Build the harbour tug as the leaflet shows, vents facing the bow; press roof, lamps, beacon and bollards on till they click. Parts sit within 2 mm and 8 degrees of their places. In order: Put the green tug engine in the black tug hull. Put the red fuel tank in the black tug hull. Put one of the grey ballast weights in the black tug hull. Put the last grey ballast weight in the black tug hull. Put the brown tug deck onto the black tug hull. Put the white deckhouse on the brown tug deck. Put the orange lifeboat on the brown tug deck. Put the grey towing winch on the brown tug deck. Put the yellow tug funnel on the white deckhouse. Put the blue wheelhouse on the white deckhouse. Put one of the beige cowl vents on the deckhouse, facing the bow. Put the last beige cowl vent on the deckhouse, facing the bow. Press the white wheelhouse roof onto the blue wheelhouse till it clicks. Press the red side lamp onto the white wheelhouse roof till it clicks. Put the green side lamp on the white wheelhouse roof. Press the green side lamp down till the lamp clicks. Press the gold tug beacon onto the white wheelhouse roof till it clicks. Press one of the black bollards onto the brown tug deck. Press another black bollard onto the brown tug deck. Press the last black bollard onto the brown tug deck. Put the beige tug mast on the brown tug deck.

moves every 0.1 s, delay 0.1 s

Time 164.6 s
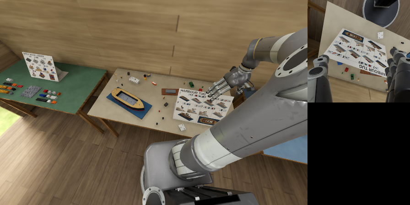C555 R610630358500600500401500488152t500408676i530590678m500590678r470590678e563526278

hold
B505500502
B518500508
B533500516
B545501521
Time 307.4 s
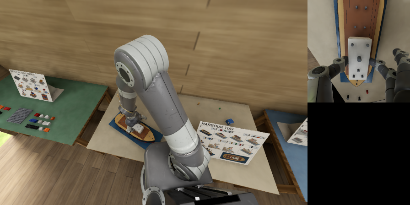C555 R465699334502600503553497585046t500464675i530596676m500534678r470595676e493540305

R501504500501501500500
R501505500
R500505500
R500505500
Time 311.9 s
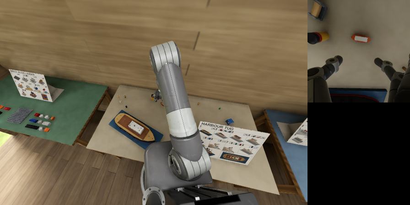C555 R518710397500600499582499443085t500445676i530624657m500553678r470624657e511561340

R512519514
R506510506
R501502502
hold
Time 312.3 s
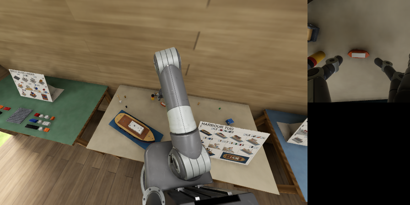C555 R524718404500600499577499436085t500445676i530624657m500553678r470624657e514569347

hold
R500505500
R501510500501500500500
R501513500
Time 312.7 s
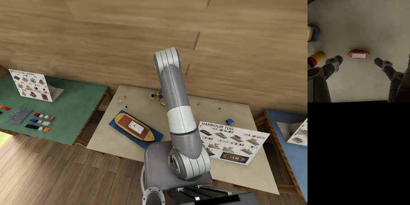C555 R524718404500600500577500436085t500445676i530624657m500553678r470624657e514569347

R501512500
R501511500
R500509500
R500506500
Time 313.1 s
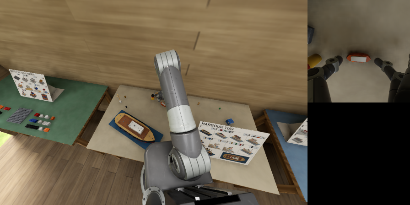C555 R525724404500600500577500436085t500445676i530624657m500553678r470624657e514573350

R500504500
hold
hold
hold
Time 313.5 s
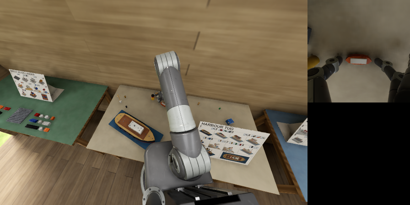C555 R524726404500600501577500436085t500445676i530624657m500553678r470624657e514574350

Rt500505500m500496500
Rt500512500m500488500
Rt500512500m500488500
Rt500502500m500498500
Rt500505499i500497503m500493499r500497503
Rt500509499i500493506m500485498r500494505
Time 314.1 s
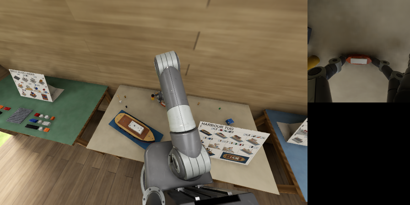C555 R524726404500600501577500436070t500452676i530624657m500546678r470624657e514574350

Rt500512499i500493506m500481497r500493506
Rt500511499i500492506r500492506
R500497500t500514498i500492506m500481497r500492506
R500494500t500513498i500492506r500492506
